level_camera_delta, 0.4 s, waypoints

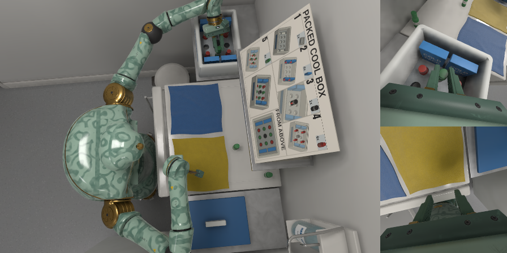R -48 1125 46, 0 100 0, 5 0 -100, 50. L 137 1156 619, 21 74 -64, -95 0 -31, 19. Base. Camera 1277, 0 98 21, 100 0 0

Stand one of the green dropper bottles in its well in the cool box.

R500500500500500500500 L500504500500500500481 B500500500
